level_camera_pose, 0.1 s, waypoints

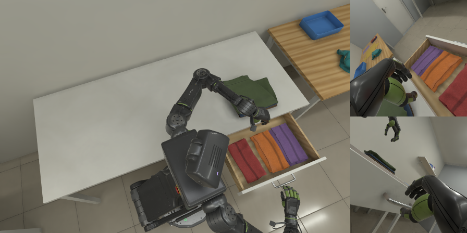R 609 1329 142, 10 56 82, 10 -83 56, 32, tips 15 23 125, 21 70 126, 4 70 126, -12 70 121, -28 73 110. L 434 1080 468, 8 100 3, -99 8 -7, 34, tips 15 -22 124, 21 -71 125, 4 -71 125, -13 -72 122, -28 -74 110. Base. Camera 2066, -2 90 43, 100 2 0
R652832286510556582510417556032t500500500i500500500m500500500r500500500l500500500 L608770367508600503401508493034t500500500i500500500m500500500r500500500l500500500 B500500500

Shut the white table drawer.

R653834287511557582510418556032t500499500m500501499l500501500 L609770367508600503401508493034 B500500499
